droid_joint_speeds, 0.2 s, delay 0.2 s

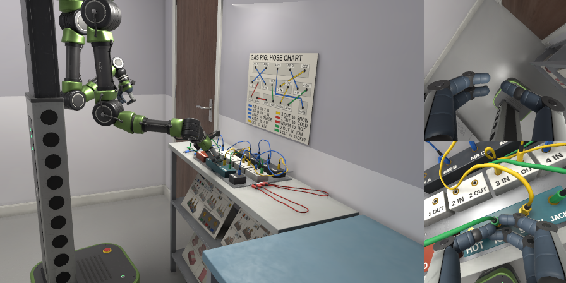R joints 39 -4 92 59 -72 52, 519 -409 894, 61 -15 -78, -41 -90 -15, 0, tips 0 -8 127, 12 13 132, -12 -5 127. L joints 26 -14 140 27 -109 100, 357 342 1058, 11 33 -94, 48 -84 -24, 16, tips 0 17 130, 12 -16 131, -12 -16 130. Torso joints 744. Base. Camera -301 -1566 1334, 54 80 -24, 83 -55 3

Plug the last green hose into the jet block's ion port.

[0.03, -0.01, 0.01, 0.00, -0.02, -0.02, 1.00, 0.000, -0.002, 0.005, 0.000, -0.004, -0.006, 0.000, 0.000, 0.000, 0.01, 0.00, 0.00, 0.00, 0.00, 0.00, 0.87, 0.000, 0.000, 0.000, 0.000, 0.000, 0.000, 0.000, 0.000, 0.000, 0.000, 0.000, 0.000, 0.00]
